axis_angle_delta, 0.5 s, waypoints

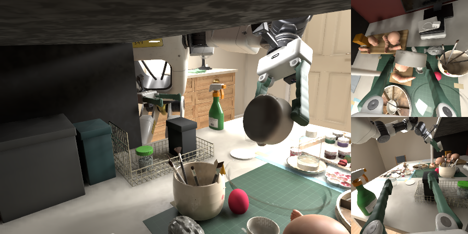R 329 166 182, 47 88 0, 88 -47 0, 106. L 843 484 246, 68 -20 -70, -63 -64 -43, 82. Camera 1275 394 377, -94 -21 -27, -20 98 -5

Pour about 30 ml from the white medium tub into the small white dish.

right position: -0.1 -0.2 0.1; rotation: 0.76 -0.64 -0.06 0.1
left position: -0.1 -0.1 0.3; rotation: 0.91 -0.28 0.32 0.2; gripper: 6.9
